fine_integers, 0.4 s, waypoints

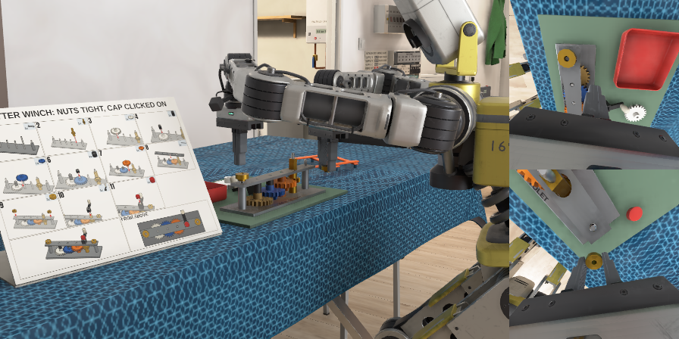R 354 -138 72, 0 0 -100, 78 -63 0, 29. L 491 88 114, 0 1 -100, 91 -41 -1, 0. Base. Camera -129 1416 367, 40 -90 -19, -92 -40 0
35429,-13827,7162,-28282,-13569,-12,2882,49138,8768,11366,-26334,-17006,-9,0,0,0,0

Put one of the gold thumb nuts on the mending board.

35201,-14025,6337,-28517,-13080,4,82,48867,9215,12256,-28719,-12658,-43,4000,-64,10,-2
